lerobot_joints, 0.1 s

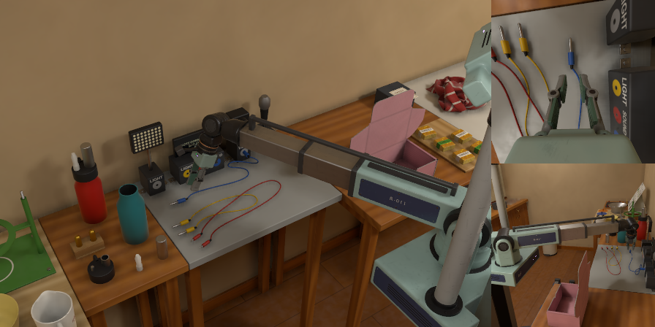R joints -27 90 141 187 20 -78 -61, 763 444 61, 4 40 -92, 100 -8 0, 23. Torso joints 654. Base. Camera -532 1049 1248, 67 -42 -61, -53 -85 0
{"j1.pos": -26.6, "j2.pos": 90.4, "j3.pos": 141.3, "j4.pos": 186.7, "j5.pos": 20.4, "j6.pos": -78.3, "j7.pos": -61.1, "grip.pos": 24, "t1.pos": 653.9, "forward.pos": 0.0, "left.pos": 0.0, "turn_left.pos": 0.0}

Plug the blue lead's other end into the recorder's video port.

{"j1.pos": -26.4, "j2.pos": 90.4, "j3.pos": 140.8, "j4.pos": 186.3, "j5.pos": 20.6, "j6.pos": -78.3, "j7.pos": -61.2, "grip.pos": 24, "t1.pos": 653.9, "forward.pos": 0.0, "left.pos": 32.0, "turn_left.pos": 0.0}
